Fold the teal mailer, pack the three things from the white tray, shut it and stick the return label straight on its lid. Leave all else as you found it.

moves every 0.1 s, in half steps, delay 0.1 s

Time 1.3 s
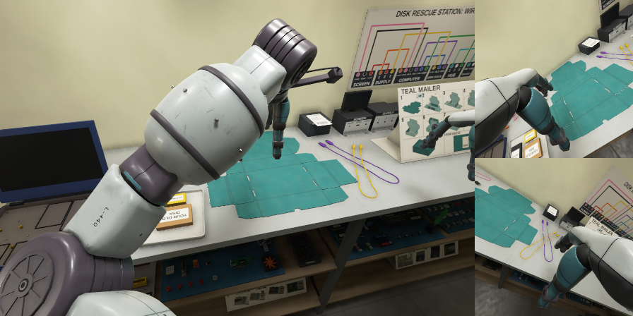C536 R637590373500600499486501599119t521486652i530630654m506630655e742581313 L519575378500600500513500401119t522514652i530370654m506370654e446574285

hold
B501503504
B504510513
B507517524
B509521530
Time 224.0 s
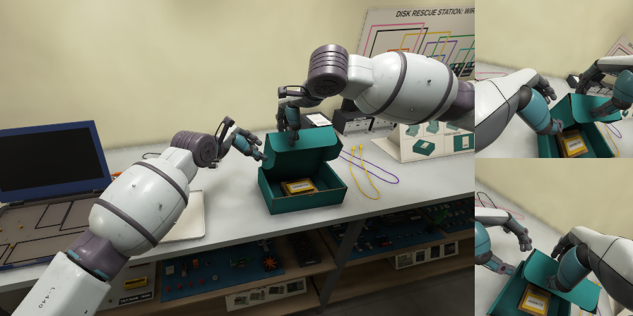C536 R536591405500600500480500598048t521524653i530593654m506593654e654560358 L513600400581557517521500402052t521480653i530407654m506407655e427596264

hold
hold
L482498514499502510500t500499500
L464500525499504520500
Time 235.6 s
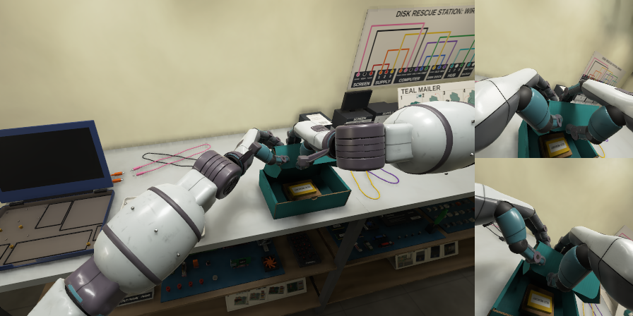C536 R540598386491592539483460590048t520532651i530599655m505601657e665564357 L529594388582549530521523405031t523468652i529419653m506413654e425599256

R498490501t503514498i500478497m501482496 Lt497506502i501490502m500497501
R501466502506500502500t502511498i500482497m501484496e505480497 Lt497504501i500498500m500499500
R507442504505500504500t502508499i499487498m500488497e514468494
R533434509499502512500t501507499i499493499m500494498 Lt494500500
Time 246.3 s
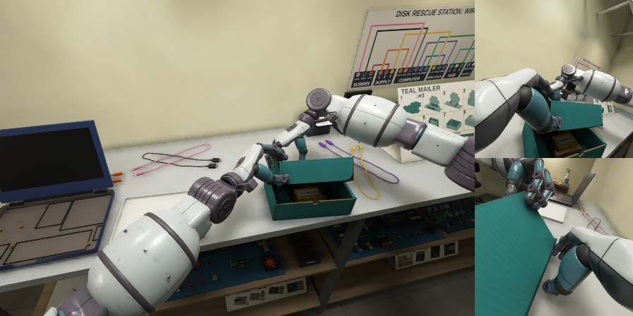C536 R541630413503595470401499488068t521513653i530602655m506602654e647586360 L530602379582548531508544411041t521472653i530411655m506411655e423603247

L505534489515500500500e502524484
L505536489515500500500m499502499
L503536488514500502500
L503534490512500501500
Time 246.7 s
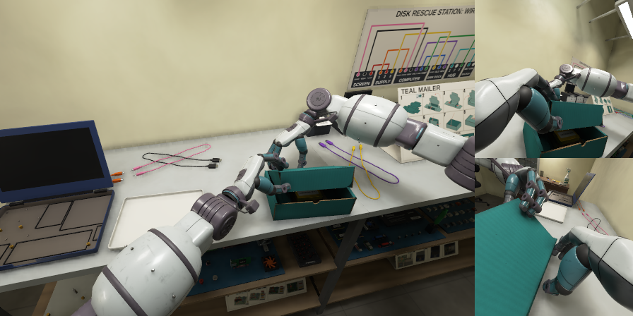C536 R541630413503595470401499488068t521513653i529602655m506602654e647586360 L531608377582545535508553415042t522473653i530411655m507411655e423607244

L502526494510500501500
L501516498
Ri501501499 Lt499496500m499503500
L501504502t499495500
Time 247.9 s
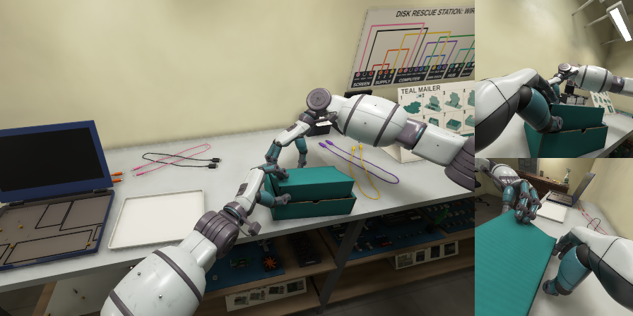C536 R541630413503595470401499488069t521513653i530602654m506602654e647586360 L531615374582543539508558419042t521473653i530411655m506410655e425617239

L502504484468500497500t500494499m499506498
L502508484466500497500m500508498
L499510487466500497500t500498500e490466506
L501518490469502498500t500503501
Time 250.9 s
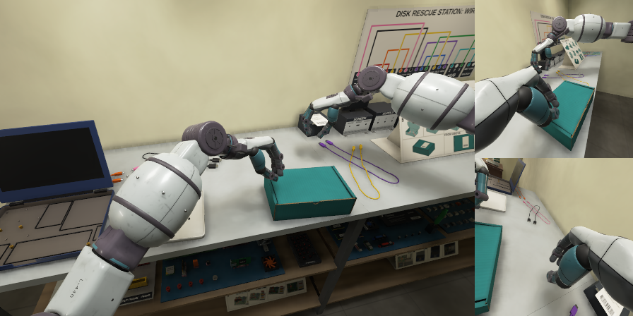C536 R571610445484599497413487548024t521536653i530580654m506581654e680575353 L525608380547588489443520420002t522451651i530431653m506427654e433604273

R540502542515538506500 L496494522505530526500
R538502544515538506500 L496494522507528527500e527466553
R540502544515536504500 L495492519507528529500
R540500542515536504500e529484485 L495492519507528529500
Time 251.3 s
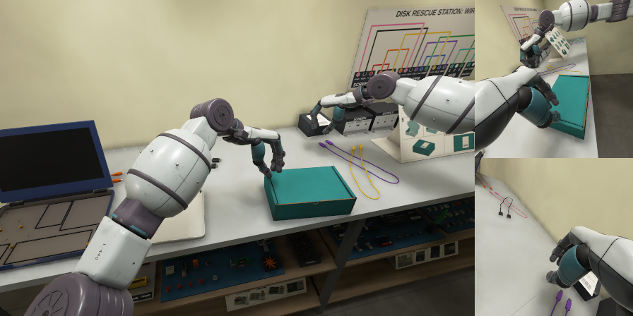C536 R580611455481598511429479567025t521535654i530580654m506581654e688574350 L523607385527595486425511435015t521459653i530424655m506424655e439598285

R540502544515538504500 L497494520507528527500
R539502546515538504500 L497494520507528527500
R541502547515538504500 L497494520505528526500
R541500548515538504500 L496494522505528526500
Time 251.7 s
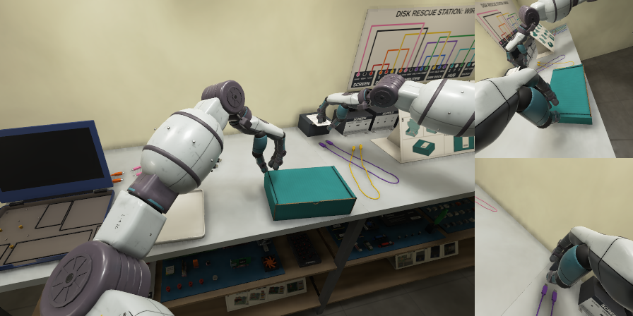C536 R588611464483595525449470581025t521535654i530580654m506581654e693572348 L521606389505599487413499452015t521459653i530424655m506424655e445592294

R541502548515536504500 L497494520507528527500
R534502542514532504500 L495496517506526524500
R528502535512526501500e493508504 L496496514505520520500
R515500521508516500500 L498498508503510511500
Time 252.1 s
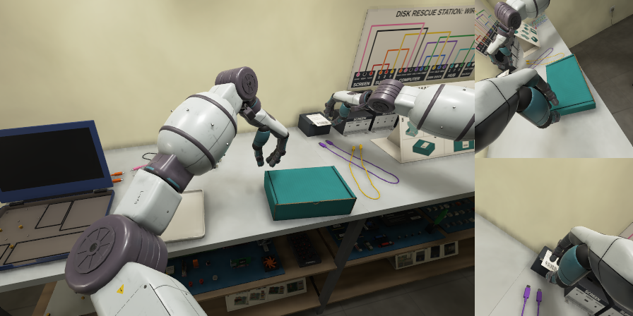C536 R597610474487592537472460587025t521535654i530580654m506581654e693574348 L519604393486599493406484469015t521459653i530424655m506424655e452586302

L499498504501504504500
R500500500
hold
hold
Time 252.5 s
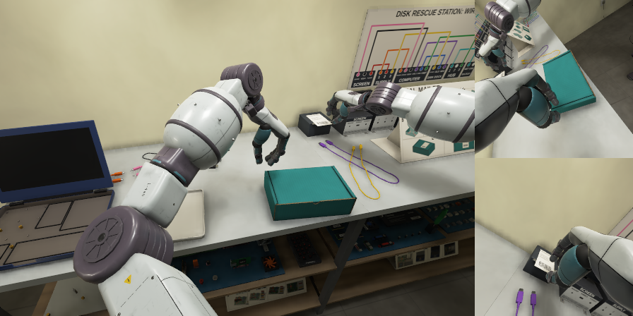C536 R599610477490590541478457588025t521535654i530580654m506581654e692574348 L519604394480598494406480474015t521459653i530424655m506424655e453585304

hold
R500510500508500502500
R500520500517500505500
R500532500525500507500
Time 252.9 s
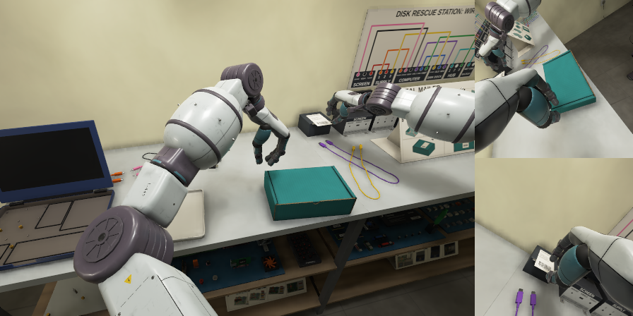C536 R599611477489590543478456587025t521535654i530580654m506581654e693575348 L519604394480598494406480474015t521459653i530424655m506424655e453585304

R499536502531500508500
R498540501535500508500 L500500500
R498540501535500508500
R494540509533498507500
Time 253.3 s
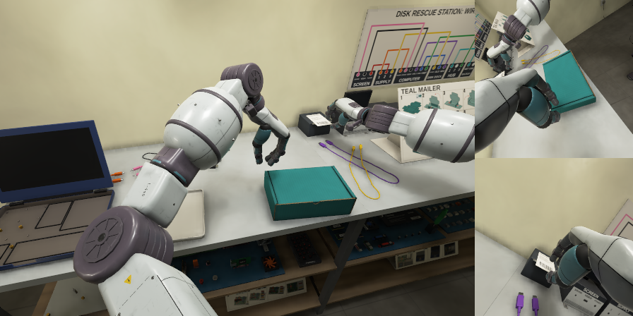C536 R598617478485579560481438576025t521535654i530580654m506581654e697588345 L519604394480598494406480474015t521459653i530424655m506424655e453585304

R493540519529498508500e486582490
R493532527519500505500
R493520533
R490508535504500501500
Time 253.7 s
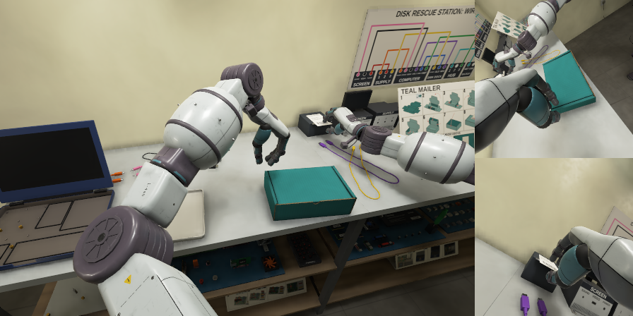C536 R597624482481566573484425564025t521535654i530580654m506581654e695604344 L519604394480598494406479474015t521459653i530424655m506424655e453585304

R491504533
R493500527
R494498521
R497498512
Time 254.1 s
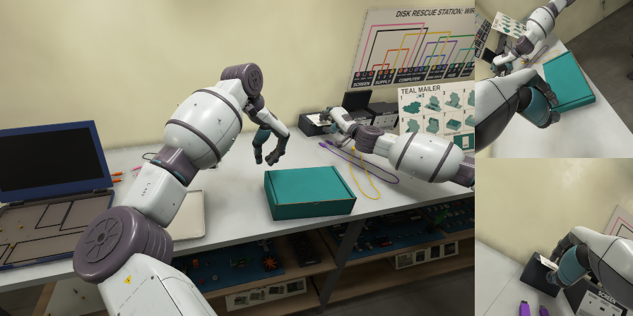C536 R595625488481565574484424563025t521535654i530580654m506581654e688606346 L519604394480598494406479474015t521459653i530424655m506424655e453585304

hold
hold
hold
Rt500503499i500499500m500499500
Rt500507499i500495500m500496500
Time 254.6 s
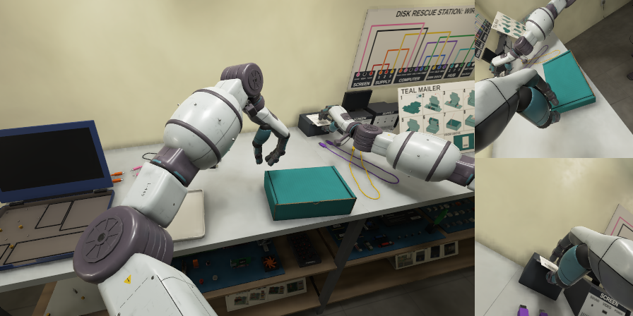C536 R595625490481564574484423562025t521535654i530580654m506581654e687606347 L519604394480598494406480474015t521459653i530424655m506424655e453585304

Rt500506500
Ri500495500m500496500
Rt500503500i500495500m500496500
Rt500504500i500495500m500496500
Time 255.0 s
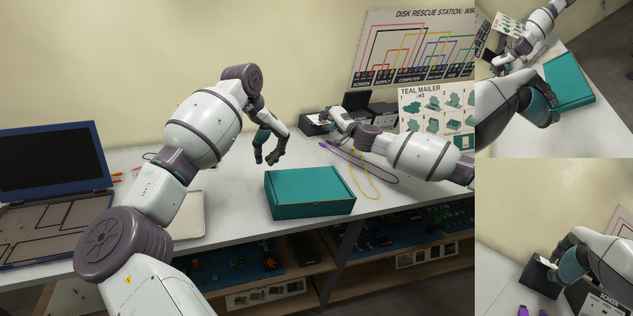C536 R595625490481564574484423562015t522541653i530576655m506577654e687606347 L519604394480598494406480474015t521459653i530424655m506424655e453585304

Rt500505500i500495500m500495500
Rt500504500i500495500m500495500
Rt500505500i500495500m500495500
Rt500505500i500494500m500495500
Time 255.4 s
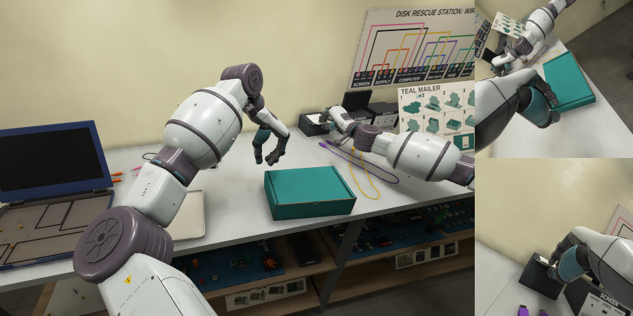C536 R595625490481564574484423562004t522546653i530570655m506571654e687606347 L519604394480598494406480474015t521459653i530424655m506424655e453585304

Rt500505500i500500499m500495500
Rt500503498i500496498m500499499
Rt500506497i500494497m500499498
Rt501509497i499492498m500497498
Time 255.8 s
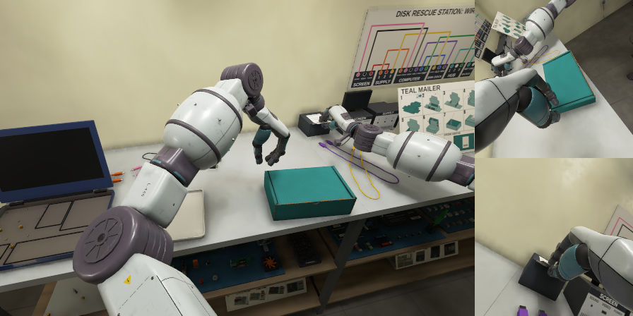C536 R595624490481564574484423562001t522547654i530569655m506568655e687606347 L519604394480598494406480474015t521459653i530424655m506424655e453585304

Rt501509497
hold
hold
R501492498
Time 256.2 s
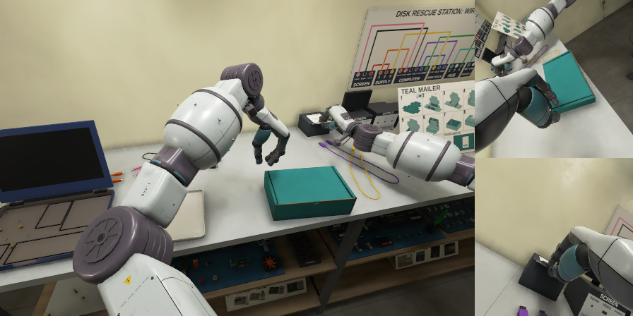C536 R595624490481564574484423562000t521548653i529567655m506568654e687606347 L519604394480598494406480474015t521459653i530424655m506424655e453585304

R502480494
R503466488e515476500
R505458481e521468498
R507452475e526468495
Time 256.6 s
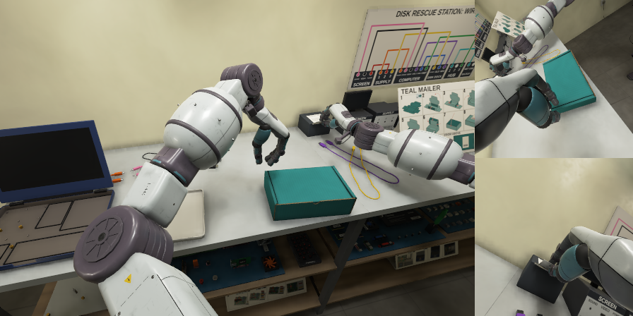C536 R595621489481564574484423562000t522550652i529566655m506567654e688604347 L519604394480598494406480474015t521459653i530424655m506424655e453585304

R507450473e529468493
R506446471e531464492
R507438469
R501436457
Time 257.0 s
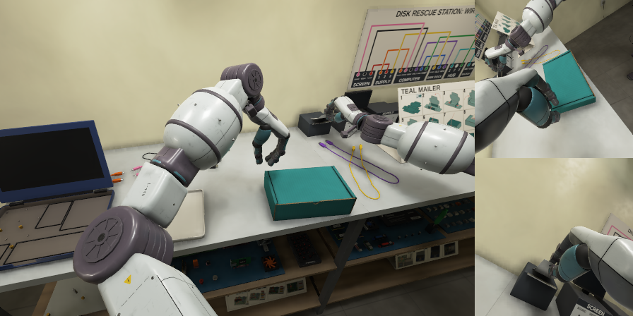C536 R597611483481564574484423562000t522550652i529566655m506567654e694597345 L519604394480598494406480474015t521459653i530424655m506424655e453585304

R494440445500502500500
R476462427e526480488
R464482413498504499500e519488491
R456496403498504499500e512498493
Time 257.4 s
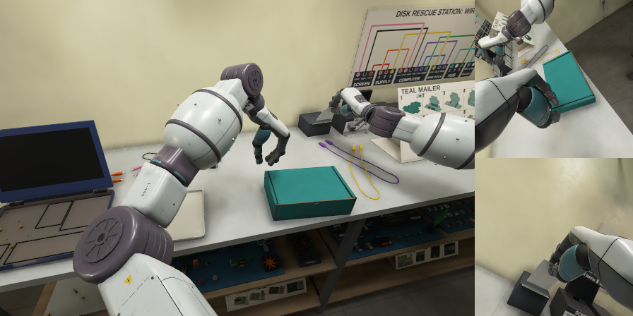C536 R595599472481564575485423562000t522550652i529566655m506567654e701592343 L519604394480598494406480474015t521459653i530424655m506424655e453585304

R453500400498506499500e505506495
R454502402t500506498m500497498e501506498
R452500402498504499500e495504503
R454502402498506499500e490504506
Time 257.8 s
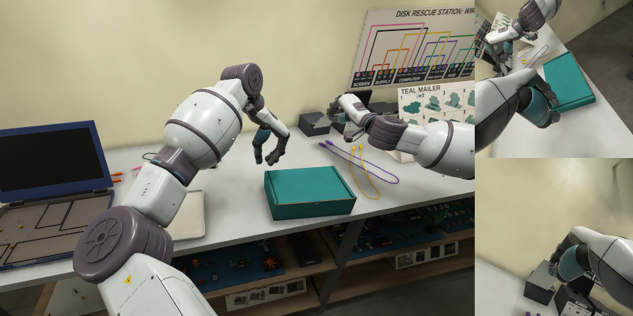C536 R586598452484564575487423563000t522550652i529566655m506567654e703592341 L519604394480598494406480474015t521459653i530424655m506424655e453584304

R452502402498506499500e483506510
R452500402498506499500e478506513
R453500400e471504515
R450500401499504498500
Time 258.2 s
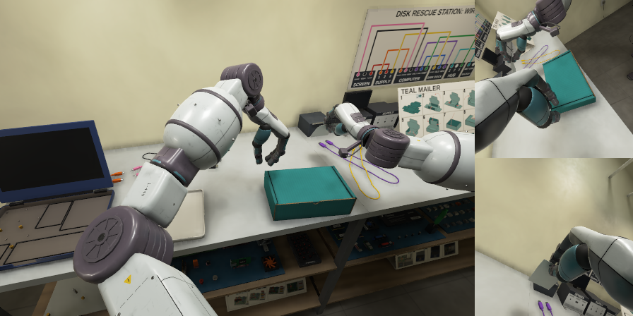C536 R577598432487565575489424564000t521550652i529566655m505567654e700593343 L519604394480598494406480474015t521459653i530424655m506424655e453585304

R452500402497506497500
R452502402496506499500e450510524
R452500402498506499500e445506526
R450500401498506499500e436506528
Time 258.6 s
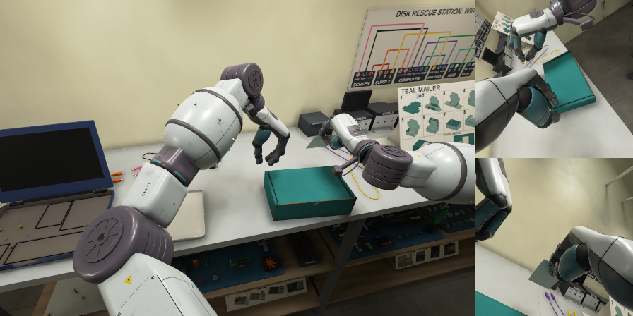C536 R568598411489566574491425565000t521550652i529566655m505567654e693595346 L519604394480598494406479474015t521459653i530424655m506424655e453585304

R452502402498506499500e430508529
R457500414e431506525
R467502433499504498500e438506520
R481500462
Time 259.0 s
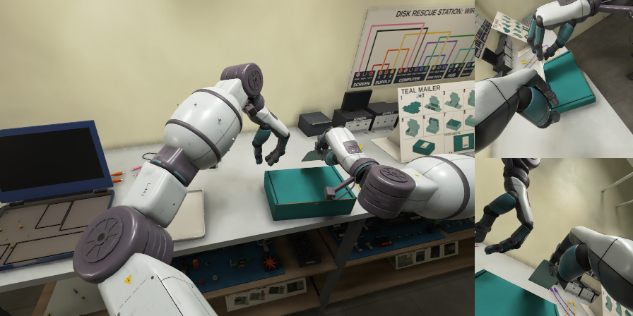C536 R559598392491566574493425566000t521550652i529566655m505567654e681597351 L519604394480598494406479474015t521459653i530424655m506424655e453585304

R492500485
hold
hold
R499512502
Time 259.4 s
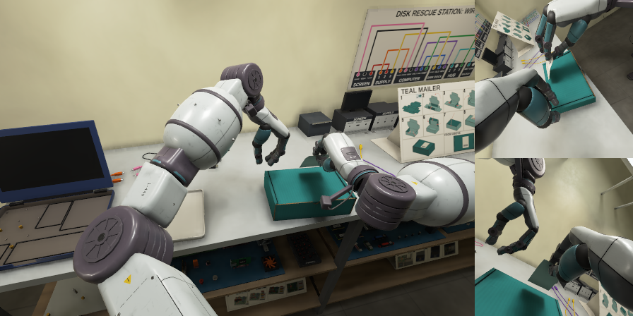C536 R557598387493567574493426566000t521550652i529566655m505567654e676597353 L519604394480598494406479474015t521459653i530424655m506424655e453585304

R499522502
R500534500
R501538498e504518495
R500540492e501516496
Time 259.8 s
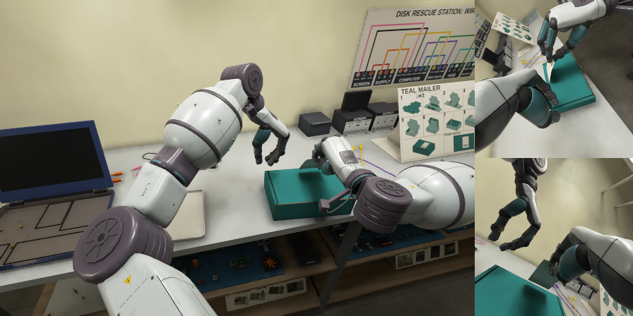C536 R557602387493567574493426567000t521550652i529566655m505567654e676600352 L519604394480598494406480474015t521459653i530424655m506424655e453585304

R500536484e499518496
R501534475e499520496
R503532474e499520496
R502534476e499520496
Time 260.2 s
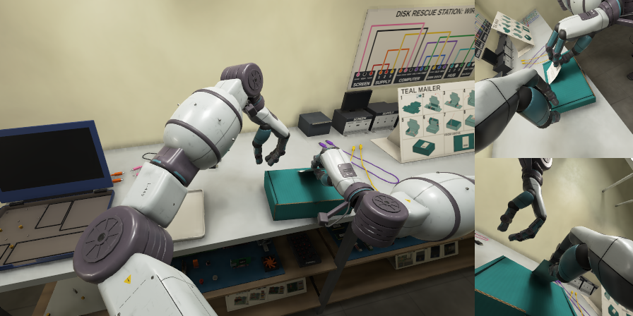C536 R557609384493567574493426566000t521550652i529566655m505567654e676604351 L519604394480598494406480474015t521459653i530424655m506424655e453584304

R501538480e497522495
R502532486e499518496
R501528488e499516496
R502516494t500505498i500494497m501498499e499508498
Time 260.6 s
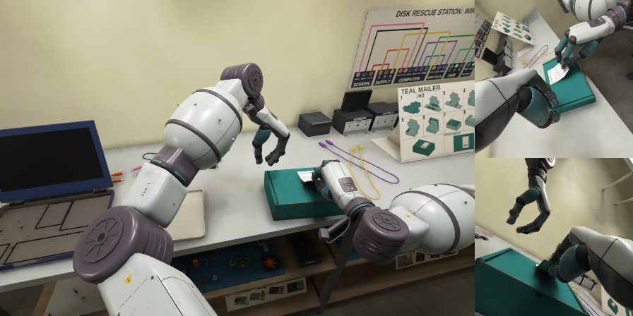C536 R558616379493567574493426566000t521550652i529566655m505567654e676608350 L519604394480598494406480474015t521459653i530424655m506424655e453585304

hold
hold
hold
L525504499
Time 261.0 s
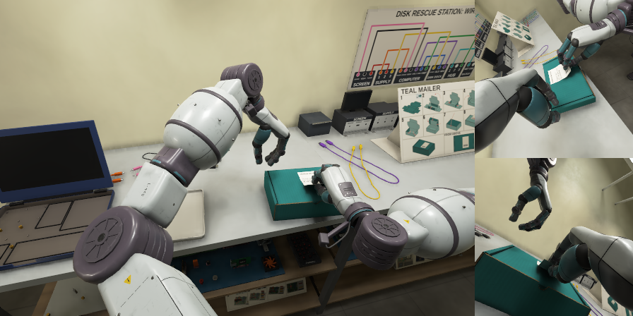C536 R558618379493567574493426566000t521549652i529566654m506567654e676609350 L519604394480598494406480474015t521459653i530424655m506424655e453585304

L555510496e513500512
L582514496
L593514494
L600518492
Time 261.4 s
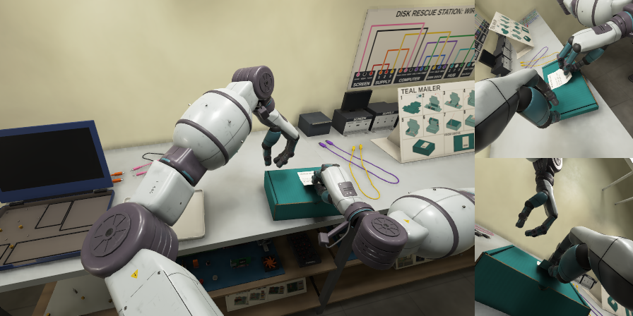C536 R558618379493567574493426566000t521549652i529566654m506567653e676609350 L528606394480598494406479474015t521459653i530424655m506424655e456585307

L599520494e539508531
L593524494e534506526
L578528494
L549540497
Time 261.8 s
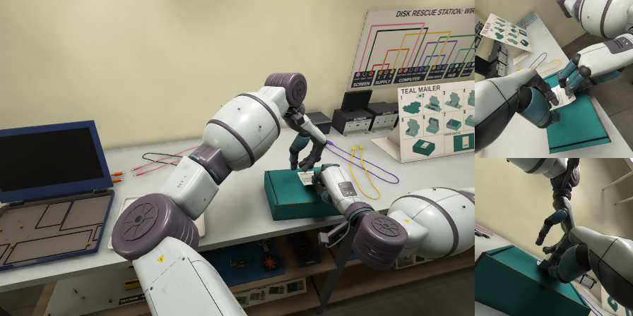C536 R558618379493567574493426566000t521549652i529566654m506567653e676609350 L548610392480598494406479474015t521459653i530424655m506424655e464586313

L519550499
L502550499
L498544499
L498536499
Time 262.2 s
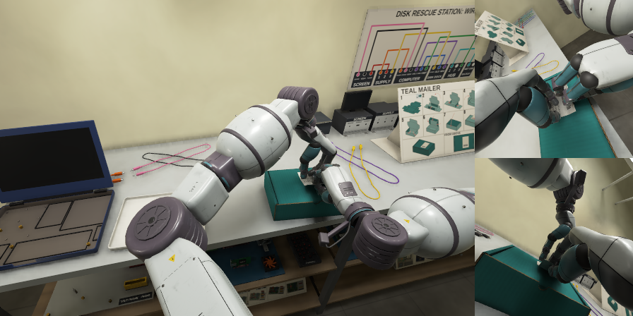C536 R558618379493567574493426567000t521549652i529565654m506567653e676609350 L555619392480598494406479474014t521459653i530426655m506424655e467591315

L496538501i500496501
Rt500509498i500497499 L494538500i500493502
Rm499500500 Li500491503
Rt499510497 Li500488504m500495503
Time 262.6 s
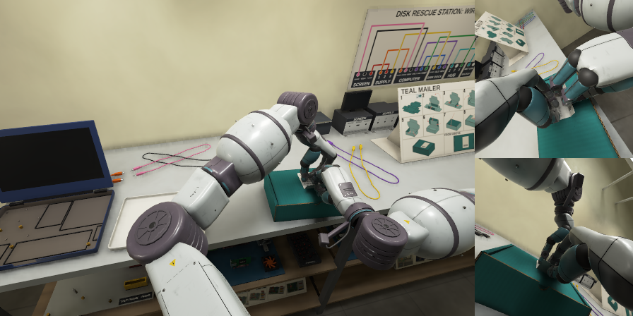C536 R558619379493567574493426567000t522546653i529564653m506566653e676609350 L556621392482598495405481474009t521459653i530432652m506428652e467594314

Li500487504m500494503
Rt499507498i500497499m500499500 Li500485504m500493503
Rt500502500i500499500 Li501484505m500493504
R498494499t500499500i500501500m501500500 Li501483504m500493504
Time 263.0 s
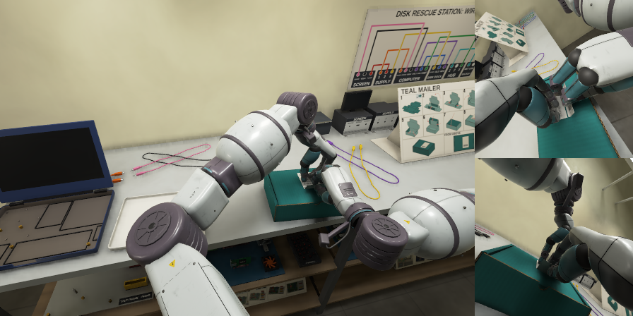C536 R558619379493567574493426567000t522547653i529565654m505566653e676609350 L556621392482598495405481474010t521459653i530431652m506427652e466594314

R498494499m500501500 Li501483505m500493505
R498494501t501500499i500502500m500502500 Li500482505m500492505
Ri500502500m500502500 Li500481505
R499496502t501501499i500503500m500504500 Li500480505m500492505
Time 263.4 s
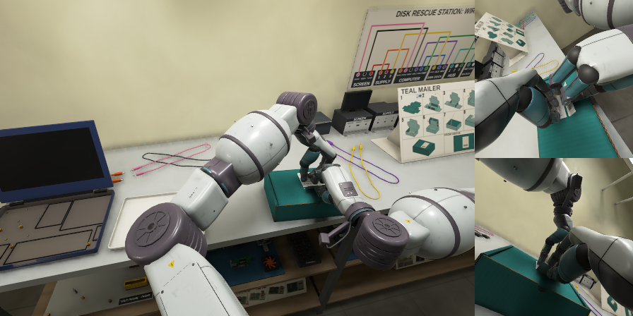C536 R558618378493567574493426566004t521542654i529566654m506567653e676609350 L555621392482598496405481474011t521459653i530430653m506426653e466594314

R500496500t501498498i500508500m500507500 Li500479505m500492505
R498496499t500495499i500511501m500510501 Li500478505m500491505
R498496499496500501500t500496498i500510501m500508501 Li500477505
R498496499494500500500m500505501 Li501476504
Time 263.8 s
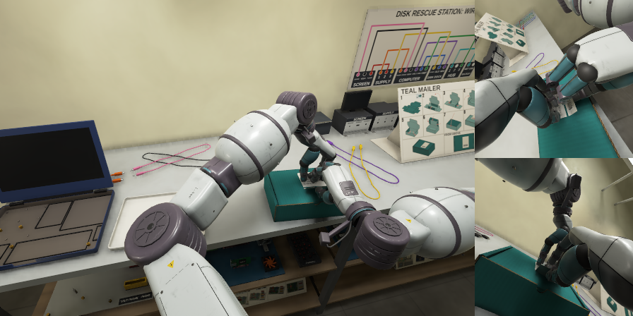C536 R558617378493567574493425566018t522535654i529573654m506574654e676609350 L555620392482598496405481474012t521459653i530429654m506425654e466593314

R498498499492500500500t500502498 Lm499491505
R498498499490500499500t500504499m500501500 Li501475504
R499496498486500498500t500505499 Li500475504
R500496494480500499500t500506499e495490505 Li500475504
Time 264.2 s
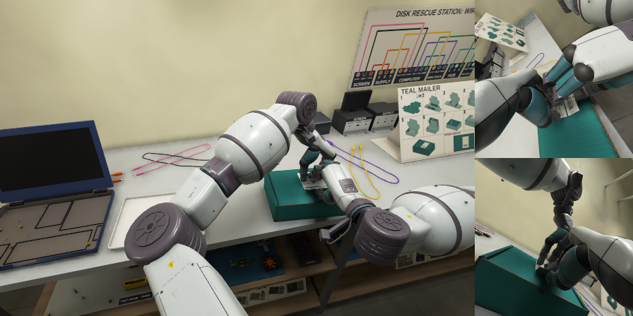C536 R558617378493570571493429570026t521532653i529579655m506579654e676609350 L555620392482598496405481474013t521459653i530427654m506425654e466593314

R500496492476500498500 Li500474504
R501494490474498497500t500505499
R499494489474498497500t499505499 Li501474504m499491505
R499492489473500499500 Li501473504
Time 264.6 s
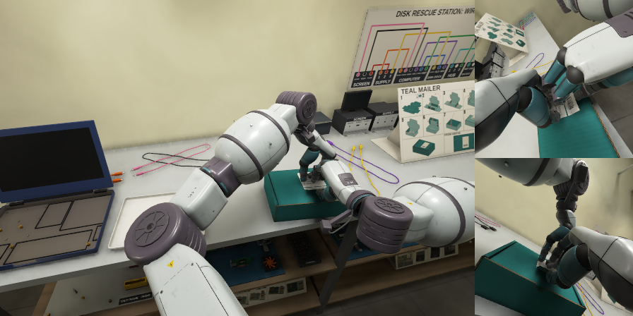C536 R558617377495580560492440579023t522536653i529579655m506579654e675608351 L555620392482598496405481474013t521459653i530426654m506425654e466593314

Rt499500500 Lm499490505
R499504504492500498500t500498501 Li501475504
Lm500491504
hold
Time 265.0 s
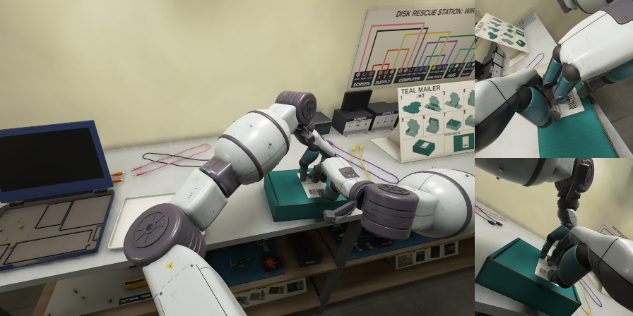C536 R558616374495586550491449586020t521538652i529579655m506579654e674607351 L555620391482598496405481474015t521459653i530424654m505424655e466593314

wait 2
R500506508 Li501476504m500492504
R499508510
R501510511
Li501476504
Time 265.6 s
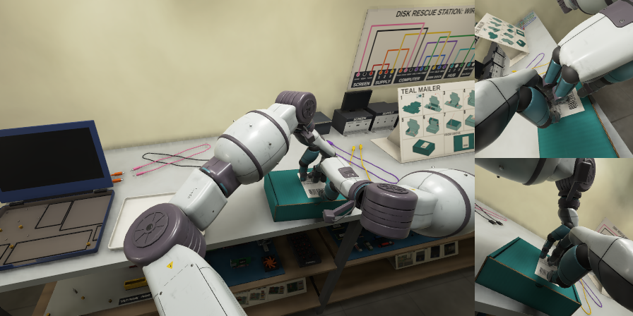C536 R558616375496586550491450586022t521537653i529579655m506579654e674607351 L555620391482598496405482474015t521459653i530424654m506424655e466593314

R500504506 Li500477504
hold
Lm500492503
R501500496e499492502
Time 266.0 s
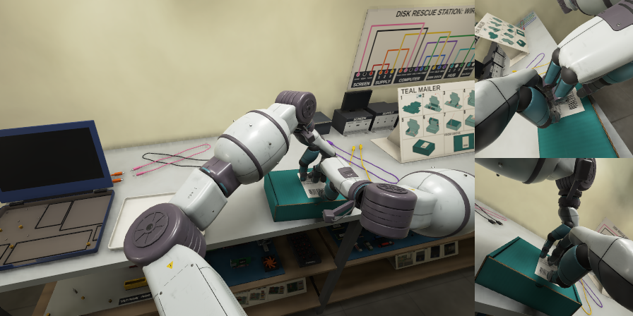C536 R558617375496586550491449586022t521537653i529579655m506579654e674608351 L555620391482598495405482473015t521459653i530424655m506424655e466593314

R503494480e495492505
R515480467e499488504
R531466463e512484501
R554450475496500501500e537472494 Lm500493502
